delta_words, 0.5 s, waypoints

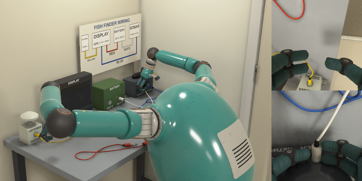R 48 830 2207, -25 97 6, -58 -10 -81, 16, tips 0 -18 129, 12 15 132, -12 14 131. L -323 770 1502, -4 96 26, -64 18 -75, 25, tips 0 21 130, 12 -21 131, -12 -20 130. Base. Camera 869, 0 35 94, 100 -1 0

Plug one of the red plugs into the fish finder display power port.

R right 24 up 34 near 19 tipaway 0 open 12t500495500i500507498m500508499 L right 0 close 1t500500500i500500499m500499500 B500500500
